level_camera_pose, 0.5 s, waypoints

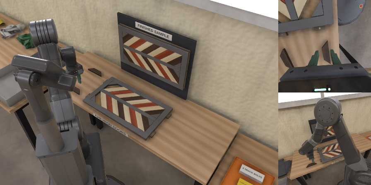R -391 1051 1143, 0 100 0, -65 0 -76, 39. Base. Camera 1124, -1 70 71, 100 1 0
R402763536500600500435500424039 B500500500

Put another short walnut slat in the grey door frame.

R399768538500600500439500420039
